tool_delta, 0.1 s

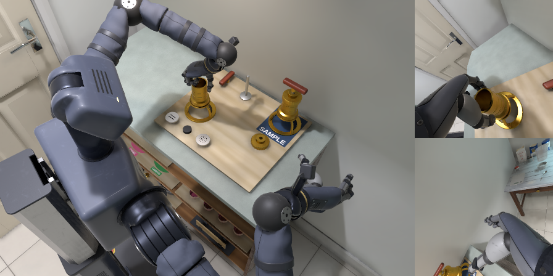R 271 678 401, 27 36 89, 91 22 -36, 96, tips 15 -12 123, 21 106 124, 4 106 125, -13 107 122, -28 104 102. L -32 875 872, 0 100 0, 87 0 -49, 62, tips 15 -8 124, 24 -85 126, 7 -85 125, -10 -40 66, -22 -39 60. Base. Camera 1030, 0 81 59, 100 0 0

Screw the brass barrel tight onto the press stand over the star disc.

R500500500 L500500500500500504488t500489500i500505500m499505499r500500499l501500499 B500500500
